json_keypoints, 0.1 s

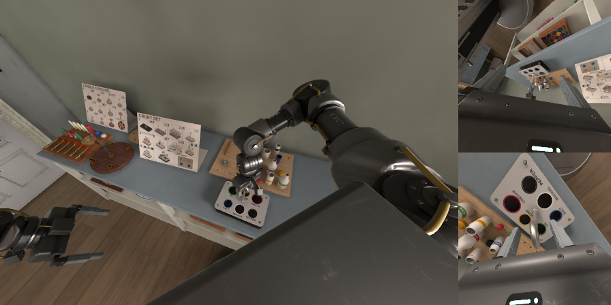R 376 -241 181, 0 0 -100, -19 98 0, 60. L 389 249 319, -7 -57 -82, 99 -13 0, 110. Base. Camera 119 -34 814, 58 -29 -76, -45 -89 0
{"right": {"points": [375.8, -240.9, 300.9, 383.2, -280.4, 180.9, 368.1, -201.5, 180.9]}, "left": {"points": [397.5, 318.0, 417.5, 453.3, 241.0, 319.6, 324.4, 257.9, 319.2]}, "base": [0.0, 0.0, 0.000]}

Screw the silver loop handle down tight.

{"right": {"points": [375.9, -240.9, 300.9, 387.4, -279.4, 180.9, 364.1, -202.5, 180.9]}, "left": {"points": [397.5, 317.8, 417.4, 453.3, 240.8, 319.6, 324.4, 257.8, 319.1]}}
